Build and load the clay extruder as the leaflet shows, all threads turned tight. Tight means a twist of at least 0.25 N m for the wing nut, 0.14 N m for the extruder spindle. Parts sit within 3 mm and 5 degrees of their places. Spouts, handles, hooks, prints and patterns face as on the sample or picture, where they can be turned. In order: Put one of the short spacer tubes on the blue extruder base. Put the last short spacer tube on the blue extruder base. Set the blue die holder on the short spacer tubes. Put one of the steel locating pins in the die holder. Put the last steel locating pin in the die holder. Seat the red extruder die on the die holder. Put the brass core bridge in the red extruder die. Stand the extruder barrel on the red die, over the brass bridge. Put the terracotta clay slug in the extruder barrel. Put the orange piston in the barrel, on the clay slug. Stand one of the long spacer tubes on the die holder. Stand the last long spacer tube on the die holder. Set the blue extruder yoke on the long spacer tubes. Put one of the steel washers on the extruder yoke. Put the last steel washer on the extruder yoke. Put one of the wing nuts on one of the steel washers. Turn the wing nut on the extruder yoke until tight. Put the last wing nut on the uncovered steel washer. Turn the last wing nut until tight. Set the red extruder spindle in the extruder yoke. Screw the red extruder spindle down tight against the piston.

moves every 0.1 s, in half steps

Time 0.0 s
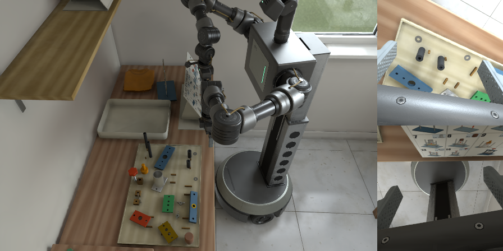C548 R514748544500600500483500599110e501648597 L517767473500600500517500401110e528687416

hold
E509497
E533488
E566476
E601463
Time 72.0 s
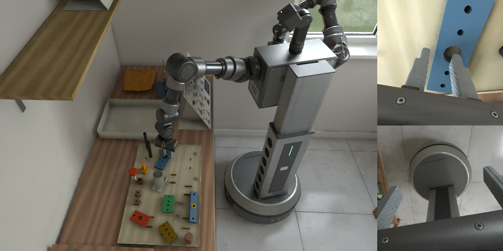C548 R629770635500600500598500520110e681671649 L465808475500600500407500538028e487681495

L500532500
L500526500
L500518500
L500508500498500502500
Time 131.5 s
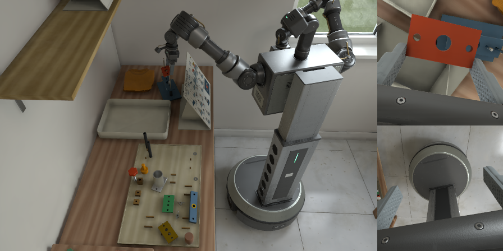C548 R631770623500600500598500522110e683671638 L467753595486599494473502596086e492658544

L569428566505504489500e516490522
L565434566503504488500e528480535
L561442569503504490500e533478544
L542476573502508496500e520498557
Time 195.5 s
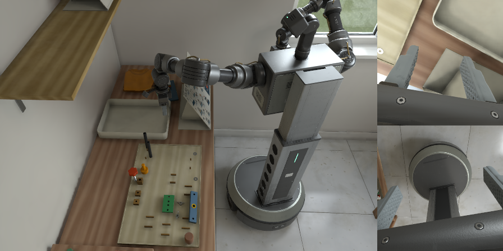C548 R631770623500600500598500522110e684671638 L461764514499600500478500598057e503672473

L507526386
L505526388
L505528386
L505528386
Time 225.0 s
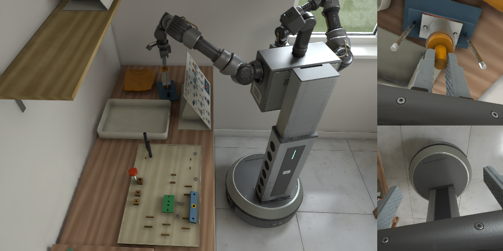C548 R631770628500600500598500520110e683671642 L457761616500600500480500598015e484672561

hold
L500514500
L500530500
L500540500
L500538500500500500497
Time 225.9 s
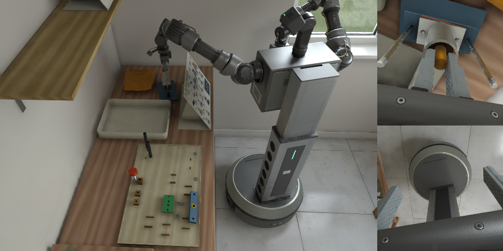C548 R631770628500600500598500520110e683671642 L457771616500600500480500598015e481677562

L500500500500500500497
L500500500500500500497
L500498500500500500497
L500498500500500500497
L500498500500500500497
L500500500500500500497
L502500500500500500497
L502500500500500500497
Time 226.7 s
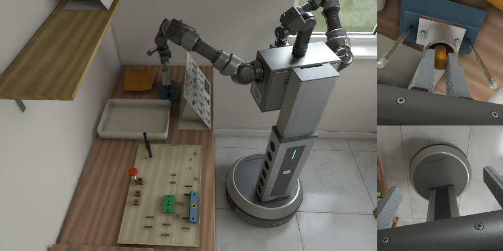C548 R631770628500600500598500520110e683671642 L456771616500600500480500598015e481677562

L500498498500500500509
L500498498
hold
hold
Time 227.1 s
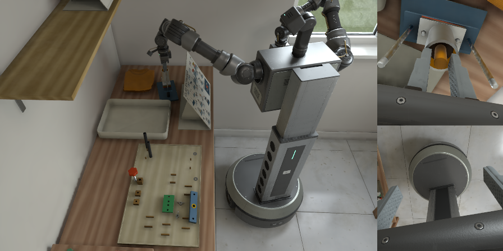C548 R631770628500600500598500520110e683671642 L456771615500600500480500598024e481677562

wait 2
L500486500500500500508
L500466500
L500438500
L501418494
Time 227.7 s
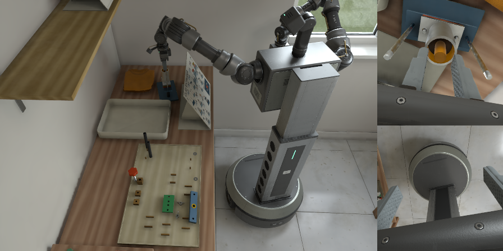C548 R631770628500600500598500520110e683671642 L456765616500600500480500598032e483674561

L497414466496496502500
L495426433492488503500e511462453
L490450402487482505500e502472438
L487474386485478507500e506470436
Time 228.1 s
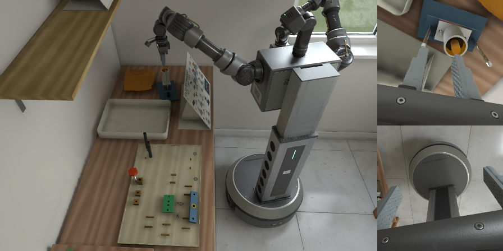C548 R631770628500600500598500520110e683671643 L455750604498600495474504596032e485666553

L484492380483476508500e510472439
L486498378481474508500e514472443
L488504380483476510500e510480445
L486510378483476512500e513480449
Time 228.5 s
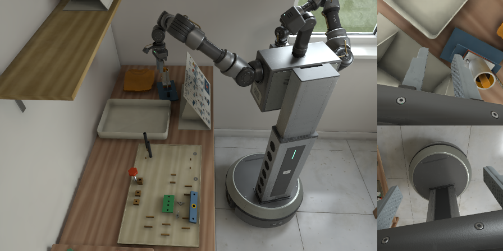C548 R631770628500600500598500520110e683671643 L452749581494598484457512590032e487661540

L486514376483476512500e513482453
L486516378483476512500e508488457
L486516380483476512500
L488520380482476514500
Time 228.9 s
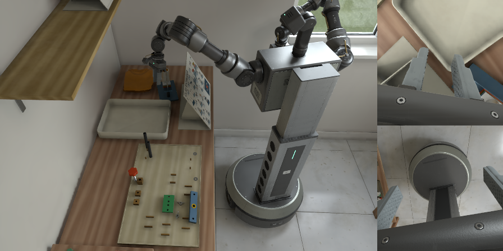C548 R631770628500600500598500520110e683671643 L450752556489595472442517580032e489659530

L488522380482476516500
L488524382482476516500
L486524382484478517500
L486526384484478517500
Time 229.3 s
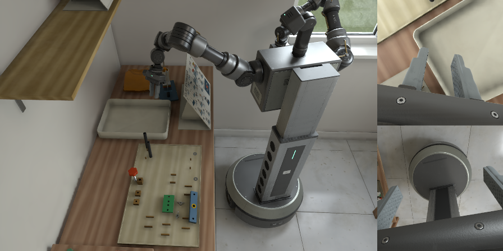C548 R631770628500600500598500520110e683671643 L447757533485590459428518567032e489661520

L487528384484478519500
L487528384484478519500
L487530386486480521500
L487532386486480521500
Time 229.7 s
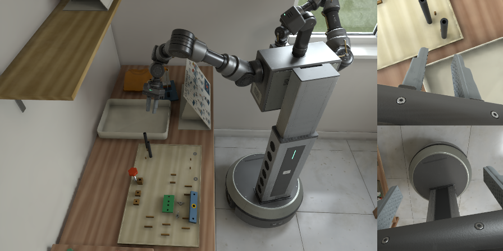C548 R631770628500600500598500520110e683671643 L444763510481583448417515554032e488664513

L487536388486480521500
L487540390488482521500
L486544396488482521500
L487546404490484521500
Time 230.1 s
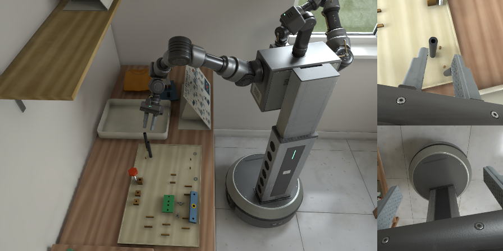C548 R631770628500600500598500520110e683671643 L442771487477575438409507541032e486670507

L491542431492488515500
L496532461495492512500
L497518486
hold
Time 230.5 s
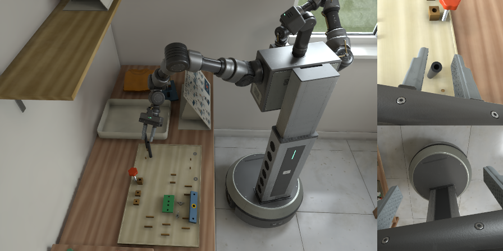C548 R631770628500600500598500520110e683671643 L441778477476571434406500535032e483676506

hold
hold
hold
L502510498
L502520498
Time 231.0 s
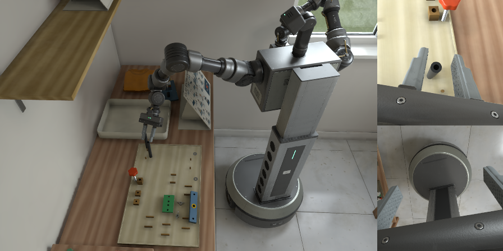C548 R631770628500600500598500520110e683671643 L441778477475571434406500535032e482676506

L502534498
L500538498
L500542500
L500538500
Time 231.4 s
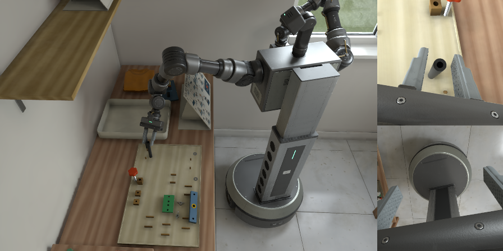C548 R631770628500600500598500520110e683671643 L441785477475571434406500535032e479681507

L500530500
L500518500
L500508500
hold
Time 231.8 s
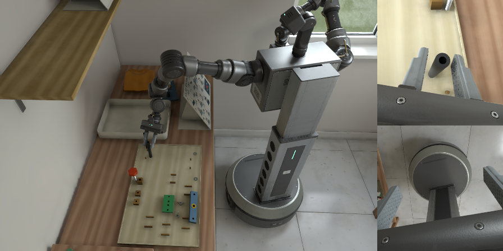C548 R631770628500600500598500520110e683671643 L441790477475571434406500535032e478685508

L502500500
hold
hold
hold
L500498500500500500497
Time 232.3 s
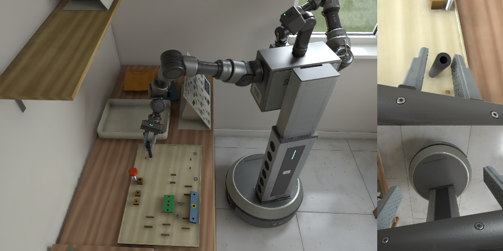C548 R631770628500600500598500520110e683671643 L441790477475571434406500535032e478685508

L500498500500500500497
L500500500500500500497
hold
L500500500500500500497
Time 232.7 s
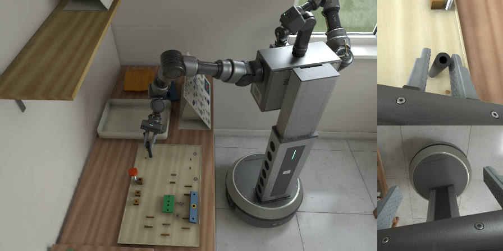C548 R631770628500600500598500520110e683671643 L441790477475571434406500535023e477685508

hold
L500498500500500500497
hold
L502500500500500500497
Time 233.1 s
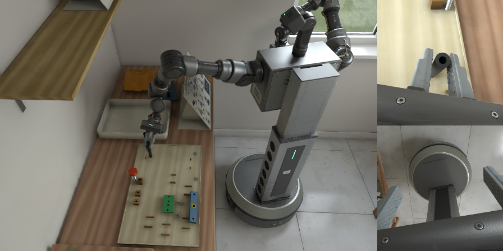C548 R631770628500600500598500520110e683671643 L441790477475571434406500535017e478685508

hold
L500500500500500500497
hold
L500500500500500500497
hold
L502500500500500500497
L500500500500500500497
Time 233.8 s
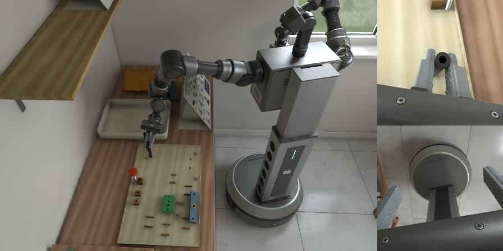C548 R631770628500600500598500520110e683671643 L441790477475571434406500535015e477685508

L500500500500500500497
L500500500500500500497
L500500500500500500497
L500500500500500500497
L500500500500500500497
L500496500500500500497
L502484502500500500497
L501468506500500500497
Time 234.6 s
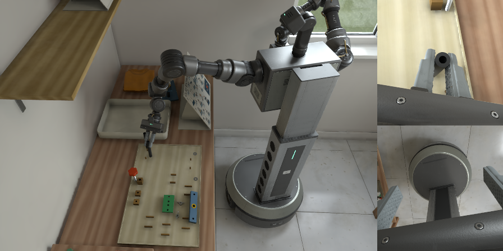C548 R631770628500600500598500520110e683671643 L441789477475571434406500535015e478684508

L502452518503508494497
L503444534503516488497
L503446547506526482497
L501452552508532481497
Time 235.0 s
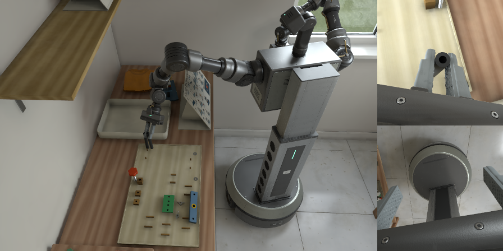C548 R631770628500600500598500520110e683671643 L441778485474575439412507547015e483675507

L500458556510536481500
L502464559510536481500
L502468559510536483500
L502468560510538483500
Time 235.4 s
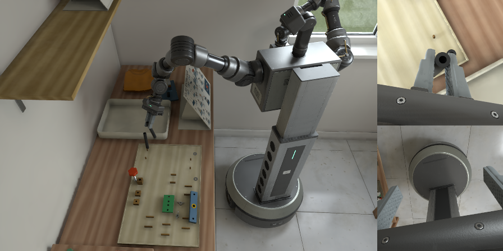C548 R631770628500600500598500520110e683671643 L441771496470582451428514568015e489666505

L502470562512538485497
L502470562512538485497
L502472560513538489497
L502474562513540489497
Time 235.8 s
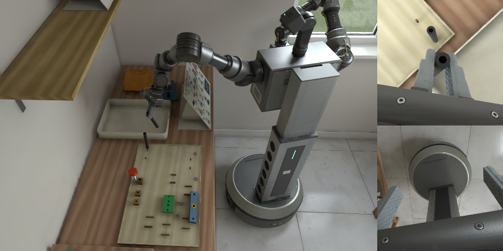C548 R631770628500600500598500520110e683671643 L442765509466588467450513585015e495661502

L502476562513540491497
L502476562513540493497
L502476564515540495497
L502476564515538495497
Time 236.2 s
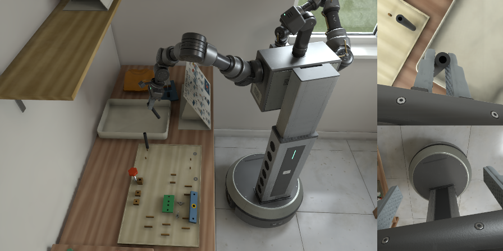C548 R631770628500600500598500520110e683671643 L442760521464592485476507597015e500658497

L504476561514538497497
L504476563514540499497
L504476565514540501497
L504478563514540501497e505520466
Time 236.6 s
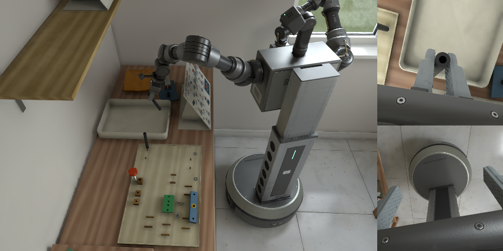C548 R631770628500600500598500520110e683671643 L443756534462593503503498600015e503658492

L504478565514540503497e500534460
L502478564514540505497e497532466
L502478562513538507497e498522478
L504478563511538507500e498516484
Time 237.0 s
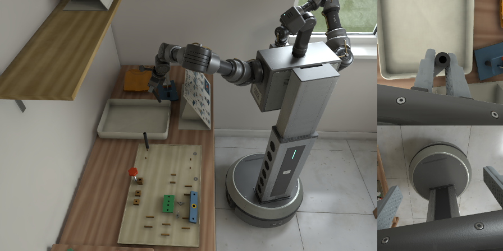C548 R631770628500600500598500520110e683671643 L443752545463591520527491596015e503663486

L505478567511540509500
L505476567511540511497
L503478567513538513497
L503478567511538513497
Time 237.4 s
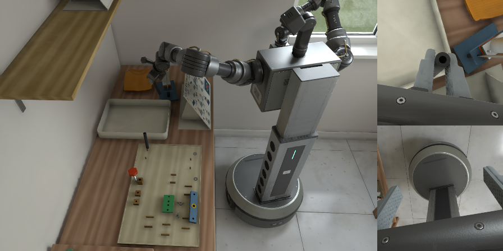C548 R631770628500600500598500520110e683671643 L444747560464585538555486582015e502667484

L503478569511538515497
L505478569508538517497
L505478569508538519497
L505478567508536521497
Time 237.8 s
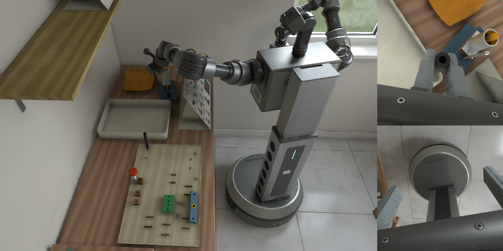C548 R631770628500600500598500520110e683671643 L445743574466578552576490564015e498670485

L505478567508536521497
L505478571508534521497
L504478579504526517500
L505478587503516512497
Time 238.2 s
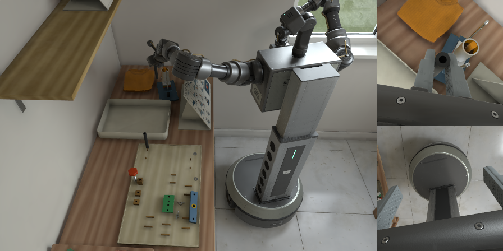C548 R631770628500600500598500520110e683671643 L445738589468572562589499547015e493673488

L506476601501508506497
L507474611502504502497
L506476617500500500497
L508480617e471482608
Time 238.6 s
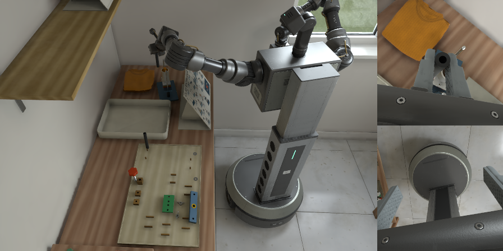C548 R631770628500600500598500520110e683671642 L447734611469571563590500544015e485672505

L508484617502500500497e479480610
L507490609
L506502585
L503512553
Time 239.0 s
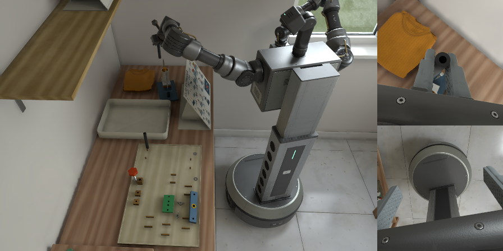C548 R631770628500600500598500520110e683671643 L448733631469571563590500544015e482669526

L502510522
hold
hold
L502498500
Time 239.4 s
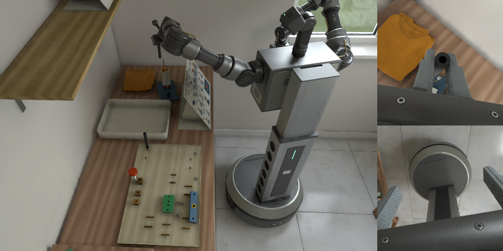C548 R631770628500600500598500520110e683671643 L448734632469571563590500544015e481669529

hold
hold
L508502501
L516506502
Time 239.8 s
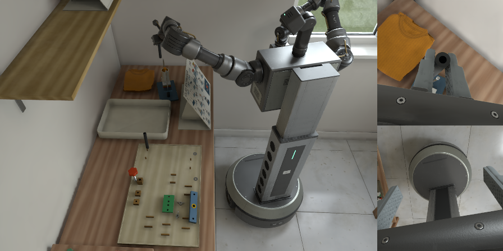C548 R631770628500600500598500520110e683671643 L448734633469571563590500544015e481669529

L522508502
L524508504
L516506504500500500497
L506508501500500500497
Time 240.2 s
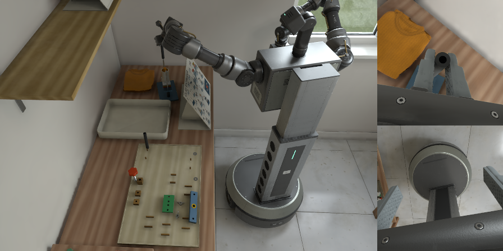C548 R631770628500600500598500520110e683671643 L453736633469571563590500544015e482669530

L500510498500500500497
L500512498500500500497
L500510500500500500497
L500508500500500500497
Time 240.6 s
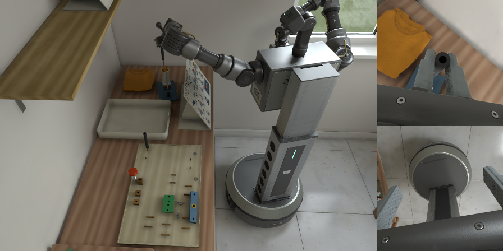C548 R631770628500600500598500520110e683671643 L452738633469571563590500544015e481670530

L500504500500500500497
L502502500500500500497
L502500500500500500497
hold
L500498500
L500498500500500500497
L500498500500500500497
L500500500500500500497
L500500500500500500497
L500500500500500500497
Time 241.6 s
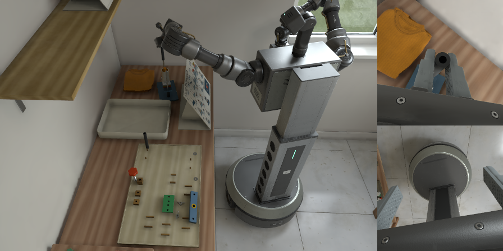C548 R631770628500600500598500520110e683671643 L452739633469571563590500544015e481670530

L500500500500500500497
L502504500500500500497
L502508500500500500497
L500510500500500500497
L500510500
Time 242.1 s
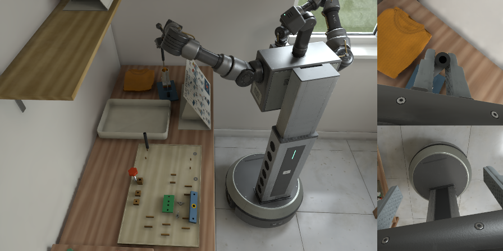C548 R631770628500600500598500520110e683671643 L452740633469571563590500544015e480671530

L500506498500500500497
hold
L500504500
hold
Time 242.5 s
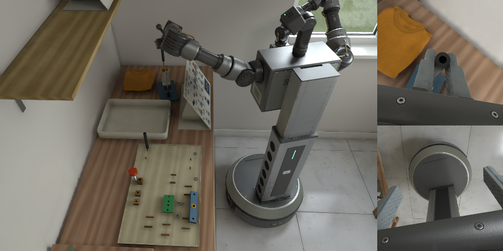C548 R631770628500600500598500520110e683671643 L452741633469571563590500544015e480671530

L500500500500500500497
L500506498500500500497
L500520498500500500497
L500542500500500500497
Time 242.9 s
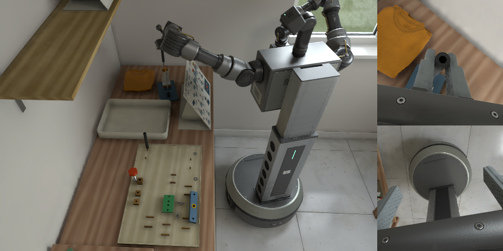C548 R631770628500600500598500520110e683671643 L452743633469571563590500544015e479672530

L500562500
L500574500500500500497
L500578500500500500497
L500578500
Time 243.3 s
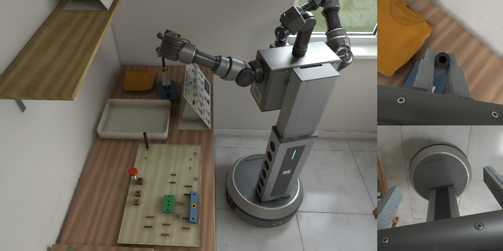C548 R631770628500600500598500520110e683671643 L452757633469571563590500544015e475680533

L500576500
L500570500500500500497
L500554500500500500497
L500538498500500500497
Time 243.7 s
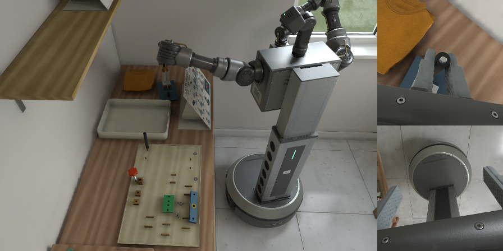C548 R631770628500600500598500520110e683671643 L452770633469571563590500544015e472689535

L500522500500500500497
L500512500
L500506500500500500497
L500502500500500500497
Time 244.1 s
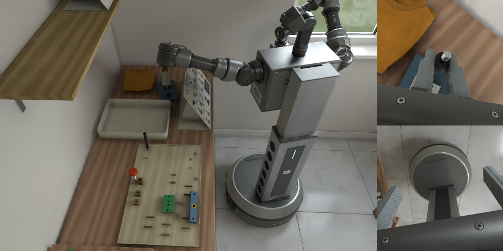C548 R631770628500600500598500520110e683671643 L452774633469571563590500544015e471691536

L500500500500500500497
hold
L500500500500500500509
hold
hold
